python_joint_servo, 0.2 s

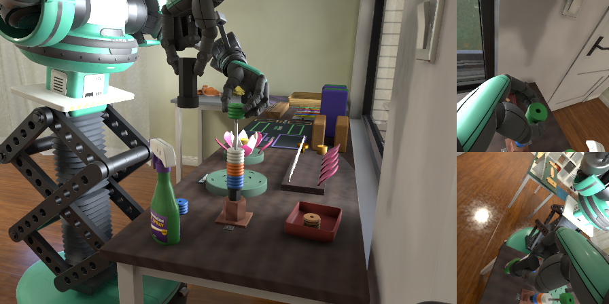R joints 134 28 -146 57 143 -115 -167, 522 -323 338, -1 -1 -100, -100 5 1, 10, tips 16 29 124, 16 63 125, 6 45 63, -10 43 56, -22 42 51. L joints 70 30 -72 109 34 -49 101, 523 -119 246, -1 -77 -64, -100 -1 3, 30, tips 15 -22 125, 24 -66 125, 6 -67 125, -10 -43 56, -22 -42 51. Torso joints 185. Base. Camera 800 -821 370, -38 88 -28, 92 40 2
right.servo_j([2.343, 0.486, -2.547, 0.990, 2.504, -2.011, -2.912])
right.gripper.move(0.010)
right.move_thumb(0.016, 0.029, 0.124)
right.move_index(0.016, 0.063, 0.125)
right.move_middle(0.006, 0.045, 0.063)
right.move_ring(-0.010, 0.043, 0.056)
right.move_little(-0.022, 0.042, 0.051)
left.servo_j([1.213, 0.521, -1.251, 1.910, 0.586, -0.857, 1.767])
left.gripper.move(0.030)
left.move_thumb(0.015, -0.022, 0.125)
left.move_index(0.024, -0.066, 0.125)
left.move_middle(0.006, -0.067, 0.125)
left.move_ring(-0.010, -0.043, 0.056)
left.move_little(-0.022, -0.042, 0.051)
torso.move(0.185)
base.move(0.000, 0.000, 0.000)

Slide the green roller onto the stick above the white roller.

right.gripper.move(0.000)
right.move_thumb(0.016, 0.041, 0.121)
right.move_index(0.017, 0.053, 0.122)
right.move_ring(-0.010, 0.044, 0.056)
right.move_little(-0.021, 0.041, 0.051)
left.servo_j([1.204, 0.523, -1.253, 1.906, 0.577, -0.848, 1.766])
left.gripper.move(0.015)
left.move_thumb(0.017, -0.041, 0.120)
left.move_index(0.023, -0.057, 0.123)
left.move_middle(0.006, -0.059, 0.123)
